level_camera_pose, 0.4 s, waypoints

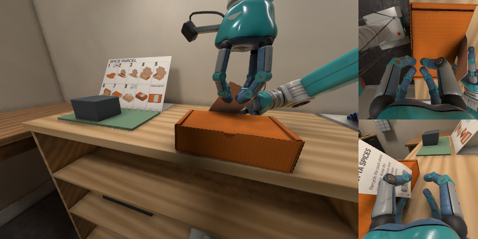R 150 97 368, -97 22 -3, 16 80 58, 36, tips 0 -25 123, 24 0 123, 0 24 123, -40 0 123. L 100 32 218, 0 100 1, -45 -1 89, 16, tips 0 14 122, 14 0 122, 0 -15 122, -13 0 122. Base. Camera 161, 0 33 94, 100 0 0
R538524342403522497516580558036t500500500i500500500m500500500r500500500 L525508304500600501455499589016t500500500i500500500m500500500r500500500 B500500500

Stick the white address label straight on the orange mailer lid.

R538525342402522498518584552023t500506501i492500500m500492500r499500500 L525508304500600501455499589000t500491496i488500494m500512495r512500494
